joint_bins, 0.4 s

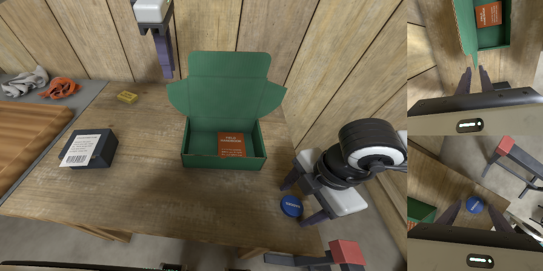R joints 88 62 -100 136 -99 83 -32, 308 -227 28, 0 -1 -100, -96 -29 0, 82. L joints 110 20 -91 67 100 -98 -42, 568 125 252, 12 0 -99, -99 -1 -12, 24. Torso joints 314. Base. Camera 147 5 479, 65 4 -76, 6 -100 0

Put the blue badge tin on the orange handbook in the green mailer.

122 127 124 126 120 124 128 107 128 128 128 128 128 128 128 47 128 128 128 128
